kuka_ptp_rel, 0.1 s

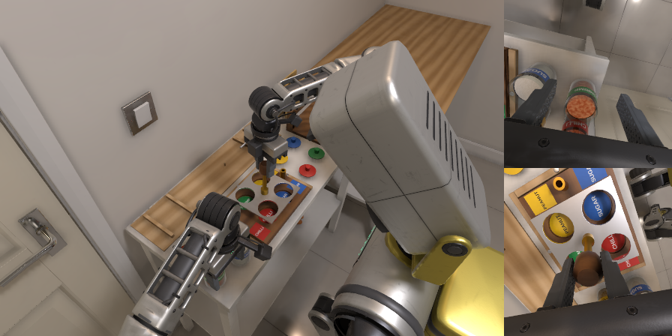R joints 115 36 -104 103 -71 86 167, 424 -132 152, 0 -1 -100, -97 22 0, 31. L joints 85 43 -74 125 95 -102 83, 338 135 114, 0 0 -100, -1 100 0, 76. Torso joints 369. Base. Camera 92 358 777, 42 -55 -72, -80 -59 -2

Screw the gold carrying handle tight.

R: PTP_REL {A1 -0.01, A2 -0.01, A3 0.00, A4 -0.02, A5 0.00, A6 0.00, A7 0.09}
R: GRIP(43.1)
